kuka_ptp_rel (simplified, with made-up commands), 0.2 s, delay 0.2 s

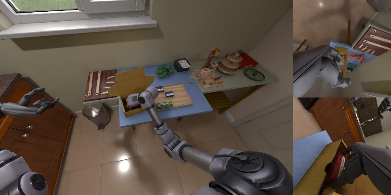R joints 20 -3 104 26 -88 -71, 579 -180 73, 42 -11 -90, 33 94 4, 59, tips 15 -3 125, 25 96 126, 5 45 63, -12 42 56, -28 40 51. L joints 67 12 56 68 -109 151, 710 175 334, 42 -91 0, 41 19 89, 37, tips 15 -11 125, 24 -82 126, 5 -44 74, -11 -40 66, -27 -38 60. Torso joints 462. Base. Head -36 56. Camera 217 -42 715, 45 -33 -83, -59 -81 0

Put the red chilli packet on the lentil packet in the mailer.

R: PTP_REL {A1 -0.18, A2 -0.02, A3 -0.28, A4 0.01, A5 0.41, A6 -0.21}
R: GRIP(43.2)
L: GRIP(37.6)
